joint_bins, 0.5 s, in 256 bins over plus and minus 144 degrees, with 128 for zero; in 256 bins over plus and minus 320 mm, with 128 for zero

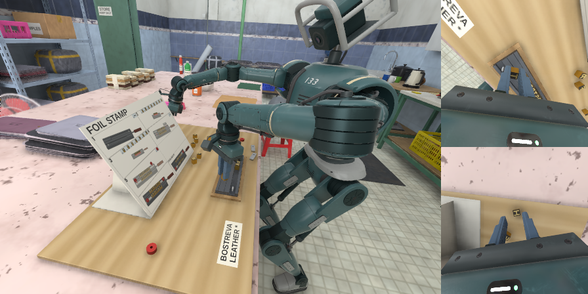R joints 91 32 -101 64 -93 66 30, 647 -228 85, 29 3 -96, 8 -100 0, 32. L joints 104 48 -111 116 -87 76 96, 406 189 93, 2 0 -100, 49 -87 1, 17. Torso joints 300. Base. Camera 478 714 480, -9 -87 -48, -100 7 6

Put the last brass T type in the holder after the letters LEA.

128 128 128 128 128 128 128 74 128 116 129 134 128 125 179 21 128 128 128 128
